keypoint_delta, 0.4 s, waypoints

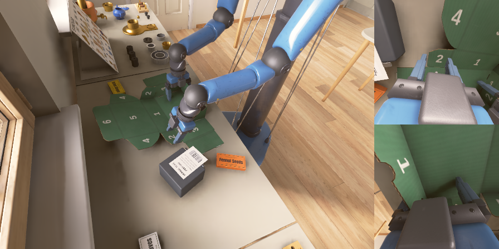R -8 695 778, 4 100 -5, -87 1 -50, 93. L -20 654 499, -31 95 4, -47 -19 86, 50. Base. Camera 710, 4 76 64, 100 -5 0

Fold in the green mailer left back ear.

R497510500512495505505504500 L496535502500499500500499500 B500501500
